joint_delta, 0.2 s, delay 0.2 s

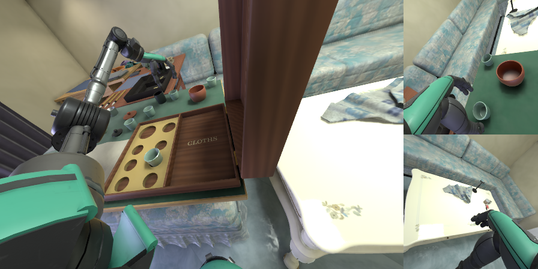R joints 112 66 -33 130 -90 115 -124, 438 -234 983, 0 0 -100, 100 0 0, 96, tips 15 -12 123, 21 106 124, 4 106 125, -13 107 122, -28 104 102. L joints 110 72 -53 49 87 -83 -33, 596 634 869, 0 -1 -100, -99 13 0, 69, tips 15 -5 125, 24 -89 126, 7 -89 126, -10 -40 66, -22 -39 60. Torso joints 55. Base. Head 42 25. Camera 250 61 1064, 44 61 -66, 61 -74 -28

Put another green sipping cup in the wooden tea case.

L490477499458494525473500t500500500i500500500m500500500r500500500l500500500 B500500500
